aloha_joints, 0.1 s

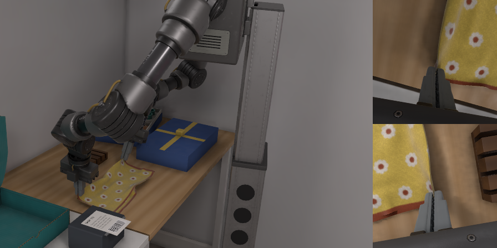R joints 12 16 -58 91 -32 -59 12, 347 -23 803, 21 28 -94, 97 -20 16, 2. L joints 26 40 -60 86 -52 -31 3, 407 268 804, 9 -22 -97, -97 20 -13, 2. Torso joints 945. Base. Camera -98 1488 1560, 13 -92 -36, -98 -17 7
[0.450, 0.705, -1.042, 1.495, -0.914, -0.543, 0.051, 0.02, 0.206, 0.281, -1.015, 1.595, -0.550, -1.023, 0.211, 0.02, 0.945, 0.000, 0.000, 0.000]

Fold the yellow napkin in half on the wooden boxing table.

[0.479, 0.638, -1.058, 1.346, -0.867, -0.507, -0.033, 0.00, 0.244, 0.266, -1.027, 1.477, -0.510, -0.936, 0.164, 0.00, 0.945, 0.000, 0.000, 0.000]
